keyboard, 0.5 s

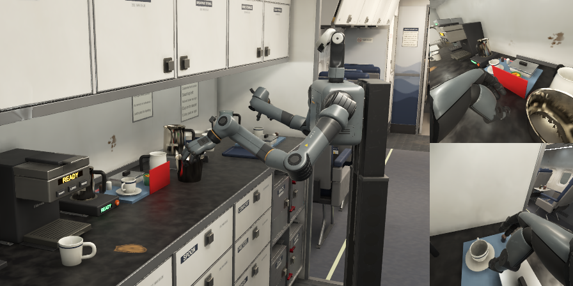R 288 523 3079, -25 85 47, 87 -2 49, 66, tips 16 5 123, 27 88 125, 6 88 124, -13 40 67. L -99 550 2168, -29 87 41, 82 0 58, 27, tips 17 -25 123, 25 -68 125, 6 -69 125, -13 -40 67. Base. Camera 664, 0 21 98, 100 0 0

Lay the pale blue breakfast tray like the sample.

R> d4 s9
